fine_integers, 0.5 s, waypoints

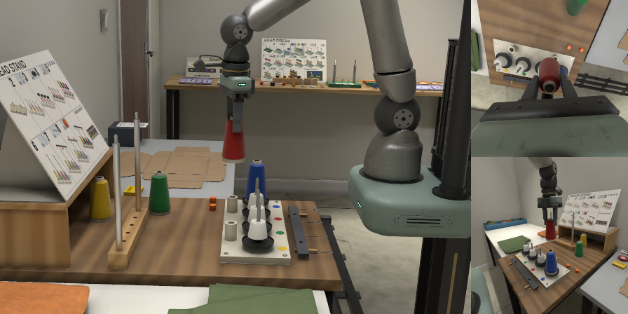R 456 94 1049, 0 0 -100, 30 -96 0, 42. Camera 442 1478 1353, 1 -96 -27, -100 -1 2
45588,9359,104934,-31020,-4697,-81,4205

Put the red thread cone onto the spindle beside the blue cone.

39728,11445,102368,-31003,-4797,-101,3618
